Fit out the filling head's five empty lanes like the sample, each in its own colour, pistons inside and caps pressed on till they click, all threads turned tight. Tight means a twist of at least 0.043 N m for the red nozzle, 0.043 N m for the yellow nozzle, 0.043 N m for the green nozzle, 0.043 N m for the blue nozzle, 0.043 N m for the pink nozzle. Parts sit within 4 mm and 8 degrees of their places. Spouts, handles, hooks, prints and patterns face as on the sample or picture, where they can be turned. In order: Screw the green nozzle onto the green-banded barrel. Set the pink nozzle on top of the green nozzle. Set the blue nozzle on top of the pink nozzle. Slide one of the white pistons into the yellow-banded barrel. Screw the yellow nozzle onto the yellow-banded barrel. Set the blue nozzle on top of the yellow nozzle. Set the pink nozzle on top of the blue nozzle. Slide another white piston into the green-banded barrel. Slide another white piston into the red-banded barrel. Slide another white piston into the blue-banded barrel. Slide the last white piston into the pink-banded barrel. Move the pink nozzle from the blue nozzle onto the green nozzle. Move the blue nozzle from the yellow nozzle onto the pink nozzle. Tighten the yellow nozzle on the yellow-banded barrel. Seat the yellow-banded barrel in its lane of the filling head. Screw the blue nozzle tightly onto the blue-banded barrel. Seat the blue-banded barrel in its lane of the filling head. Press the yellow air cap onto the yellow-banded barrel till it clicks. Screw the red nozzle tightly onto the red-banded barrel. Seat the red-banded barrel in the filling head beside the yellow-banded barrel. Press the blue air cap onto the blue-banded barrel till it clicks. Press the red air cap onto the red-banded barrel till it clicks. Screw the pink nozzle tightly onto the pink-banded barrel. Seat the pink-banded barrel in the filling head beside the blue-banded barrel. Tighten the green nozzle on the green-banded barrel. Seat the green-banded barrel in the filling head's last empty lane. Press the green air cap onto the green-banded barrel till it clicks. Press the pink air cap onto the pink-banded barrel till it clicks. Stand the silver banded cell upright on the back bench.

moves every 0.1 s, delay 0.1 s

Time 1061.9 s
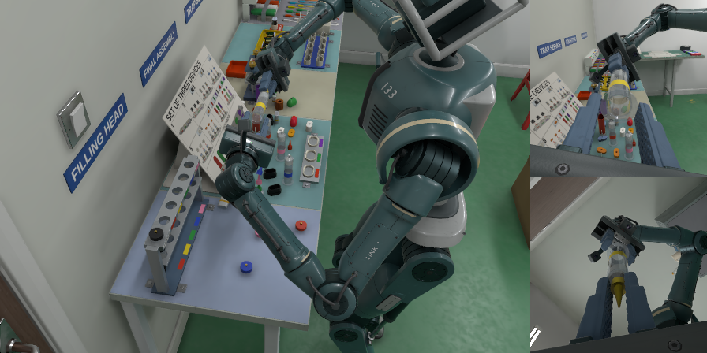C543 R499655492480500402549587490014e565633593 L493657467517500598593534484035e534700378

R501500500492500452500 L500499500509499549500
R501500500492500452500e499496499 L500499500509500548500
R500500500491500451500 L499500500509500548500
R500501500491501451500e500499500 L499500500509500549500
R500500500492501453500e500502500 L500500500508500548500
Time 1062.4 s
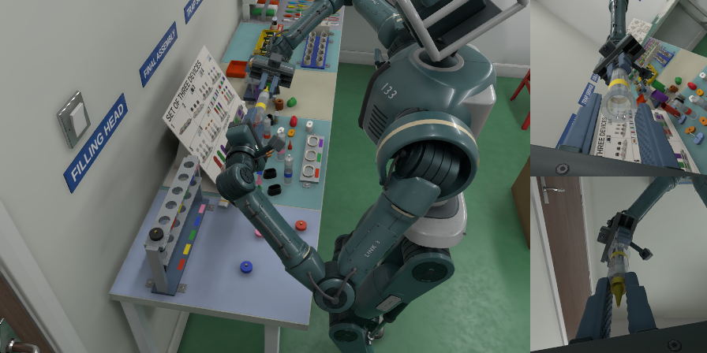C543 R499655492481502402598503481015e563628592 L493657467517500599521598497035e535704387

R500499500493500461500 L500500500507500540500
R500500500494500470517 L501500501505500529500
R500500500496500483500e501501501 L500500500503500516500
L500500500
hold
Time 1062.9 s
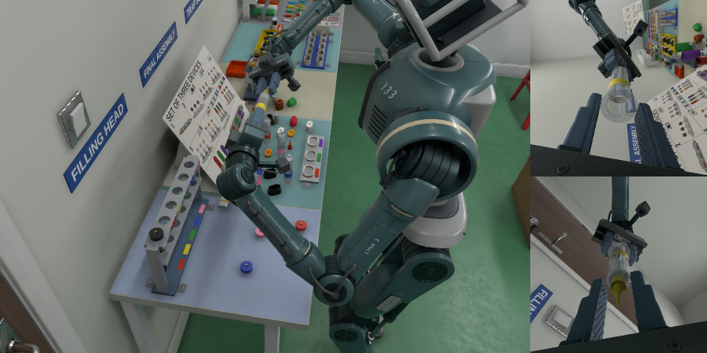C543 R499655492482501402585450483030e563627592 L493657467517500599467594506035e535705390

hold
hold
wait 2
R502500512e510505505
R504501523501500501497e519507509
R504506524504500505500e520508509
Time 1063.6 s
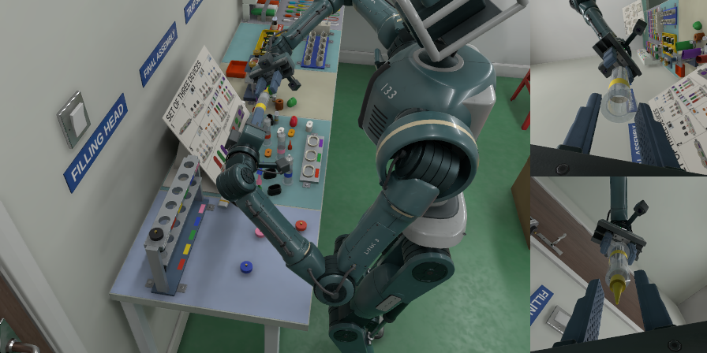C543 R500655494482501402585450483032e565629593 L493657467517500599467594506035e535705390

R503514517508500510500e514507506 L499500500499500500500
R500527501515499519500e501502501 L492498496492499497500
R497537487522497528500e485499494 L483496493484499493500
R496543479526494532500 L473493489474497488500
R496546478528491533500 L465491486466494485500
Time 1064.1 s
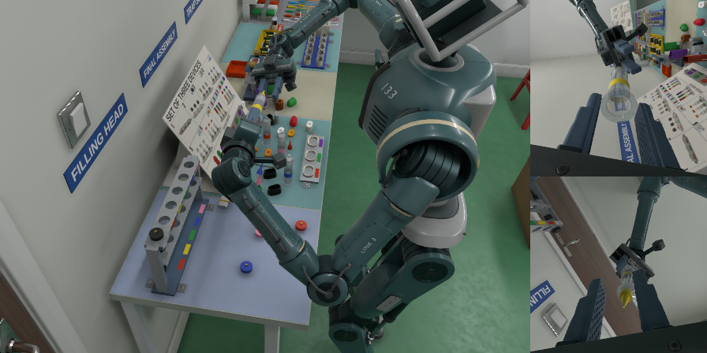C543 R500666499480518404595480477029e568631594 L490656466516511598471596494035e529700387

R497546479528488532500 L461491483463490485500
R497544480527486530500 L460492481463487486500
R497541483525485527500 L459497479462485487500e468431498
R497534486521486522500 L460504479462483489500e477427496
R497524490515489515500 L460511479463480492500e485432500
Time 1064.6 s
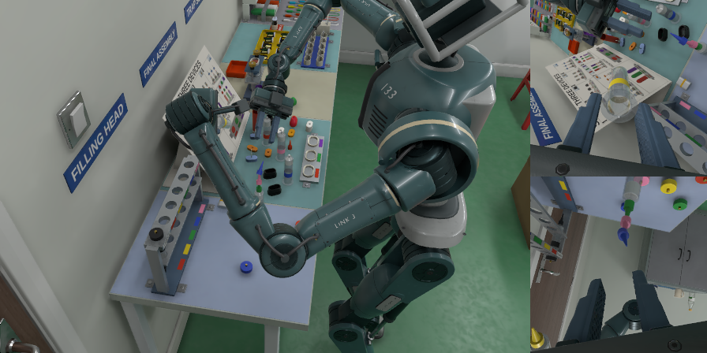C543 R498691487480554418590543507029e550625584 L469653457513569572504572431035e505665382

R499517493511492509500 L459517478463478495500e489437509
R500509497506496505500 L460519479465478498500e493446518
L463518480468480501500e493461528
L471514485476484502500e495477527
L480510491484489502500
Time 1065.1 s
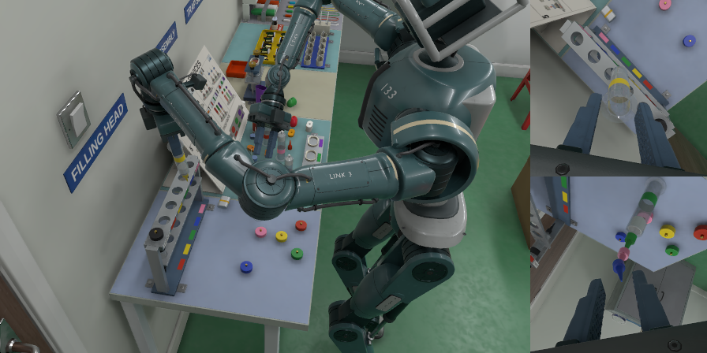C543 R497699484480564426579555526029e542620576 L447662444503599516542513410035e498634389

L490506496492495502500
L498502500497499501500
hold
hold
hold
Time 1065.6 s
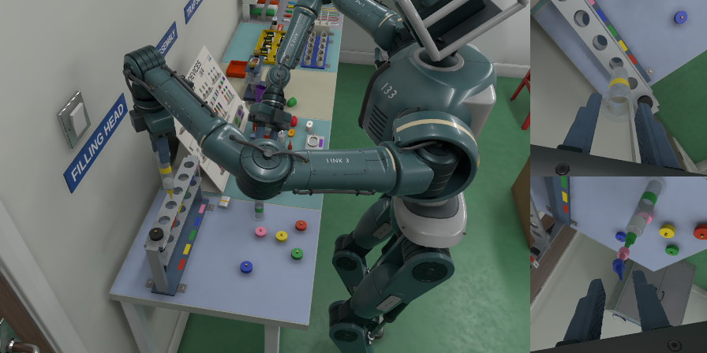C543 R497698484480564426580554526029e542620576 L442664441500600500551500414035e498630395

hold
L500500501
hold
L500500501
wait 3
L499511501500500501500
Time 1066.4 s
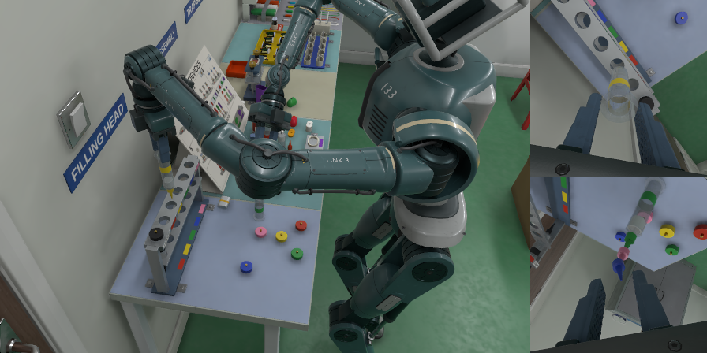C543 R497698484480564426580554526029e542620576 L442664442500600500550500414035e497630396

L499523501499500501500
L499527501499500501500
L498525501
L499523501500500501500
L500523500
